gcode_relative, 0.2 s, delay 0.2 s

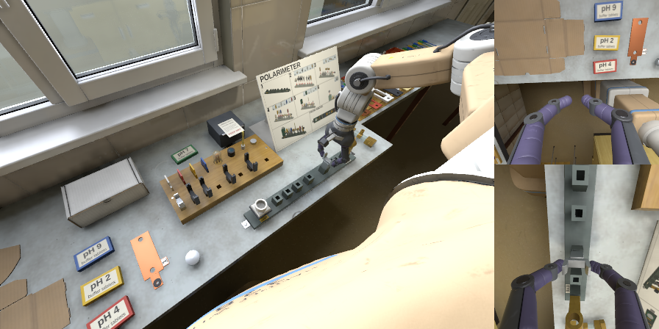R 304 -551 90, -1 -1 -100, 100 0 -1, 34, tips 0 -25 145, 0 25 146. L 274 328 248, -2 0 -100, 0 -100 0, 14, tips 0 16 146, 0 -15 147. Base. Head -35 51. Camera 78 -45 651, 51 -36 -78, -58 -82 0

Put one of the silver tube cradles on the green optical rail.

T1 G91 G1 X0.3 Y-0.1 Z1.3 A0.0 B0.0 C0.0 S31.8
T1 M100 (thumb) 0.0 -17.2 5.8
T1 M100 (index) 0.0 24.1 8.5
T2 G91 G1 X0.0 Y0.0 Z0.0 A0.0 B0.0 C0.0 S14.6
